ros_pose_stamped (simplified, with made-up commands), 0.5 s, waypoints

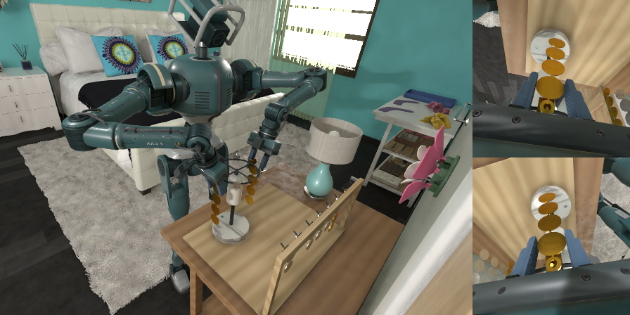R 417 -190 256, -4 34 -94, -99 -11 0, 41. L 400 -9 257, 4 -35 -94, 99 11 0, 41. Base. Camera 923 -577 750, -64 58 -51, 63 77 9
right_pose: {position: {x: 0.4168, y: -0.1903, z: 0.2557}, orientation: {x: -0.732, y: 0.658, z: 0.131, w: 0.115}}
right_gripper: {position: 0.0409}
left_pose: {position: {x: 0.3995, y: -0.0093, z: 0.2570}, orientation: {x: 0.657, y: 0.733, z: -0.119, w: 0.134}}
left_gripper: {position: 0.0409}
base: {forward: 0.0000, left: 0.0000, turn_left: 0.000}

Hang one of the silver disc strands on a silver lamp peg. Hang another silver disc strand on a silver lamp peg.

right_pose: {position: {x: 0.4172, y: -0.1922, z: 0.2563}, orientation: {x: -0.732, y: 0.658, z: 0.131, w: 0.115}}
right_gripper: {position: 0.0559}
left_pose: {position: {x: 0.3994, y: -0.0083, z: 0.2580}, orientation: {x: 0.657, y: 0.733, z: -0.119, w: 0.134}}
left_gripper: {position: 0.0559}
base: {forward: -0.0001, left: -0.0001, turn_left: 0.000}
